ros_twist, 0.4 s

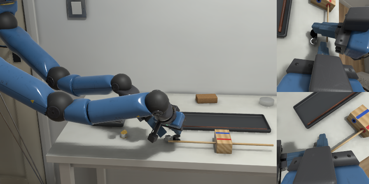R 785 -227 45, 39 58 -72, 83 -56 0, 0. L 725 -241 43, 61 -40 -68, -23 -91 33, 0. Camera 619 -1353 632, 2 93 -36, 100 -3 -2

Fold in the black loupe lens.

right_twist: {linear: {x: 0.002, y: 0.000, z: -0.036}, angular: {x: 0.06, y: -0.04, z: -0.02}}
right_gripper: {position: 0.000}
left_twist: {linear: {x: 0.003, y: 0.000, z: -0.040}, angular: {x: -0.06, y: 0.04, z: 0.04}}
left_gripper: {position: 0.000}
